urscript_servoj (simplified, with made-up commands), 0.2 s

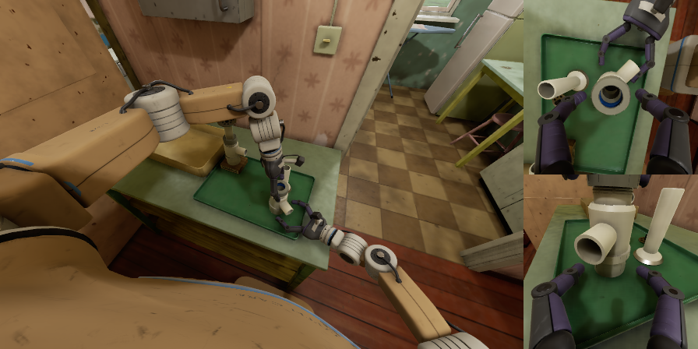R joints 20 8 -38 62 -36 9 94, 415 51 36, 36 90 -26, 93 -37 0, 78, tips 0 -48 146, 0 47 147. L joints 82 15 -81 80 -82 -5 161, 430 95 148, 4 -22 -97, -99 -15 0, 74, tips 0 45 146, 0 -45 146. Torso joints 560. Base. Head 21 50. Camera 90 28 625, 59 23 -77, 36 -93 0
right: servoj([0.3443, 0.1335, -0.6572, 1.0846, -0.6343, 0.1527, 1.6470])
right: rq_move(97)
right: set_thumb([0.000, -0.048, 0.146])
right: set_index([0.000, 0.047, 0.147])
left: servoj([1.4322, 0.2694, -1.4221, 1.3963, -1.4321, -0.0942, 2.8141])
left: rq_move(106)
left: set_thumb([0.000, 0.045, 0.146])
left: set_index([0.000, -0.045, 0.146])
set_torso([0.560])
set_base([0.000, 0.000, 0.0000])
set_head([0.3682, 0.8753])

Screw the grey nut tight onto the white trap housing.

right: servoj([0.3434, 0.1344, -0.6562, 1.0884, -0.6352, 0.1499, 1.6484])
right: rq_move(96)
right: set_index([0.000, 0.047, 0.146])
left: servoj([1.5441, 0.0950, -1.5813, 1.2251, -1.4877, -0.0137, 2.8399])
set_base([0.000, 0.000, -0.0001])
